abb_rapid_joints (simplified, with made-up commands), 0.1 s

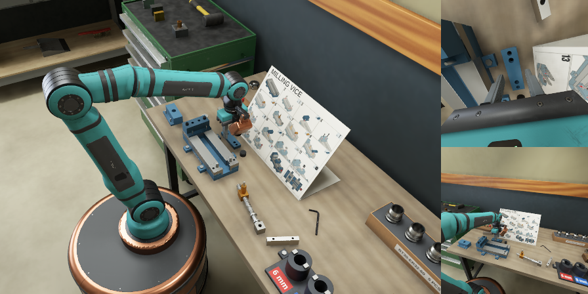R joints 4 -19 127 0 72 85, 446 -29 862, -1 0 -100, 100 0 -1, 44. Camera -142 -941 1842, 36 62 -70, 87 -50 1
MoveAbsJ [4.4,-18.7,127.2,0.3,71.8,85.4], v10, fine, tool0;
g_MoveTo 43.6;

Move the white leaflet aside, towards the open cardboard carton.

MoveAbsJ [5.0,-18.9,120.0,0.2,79.4,84.8], v300, fine, tool0;
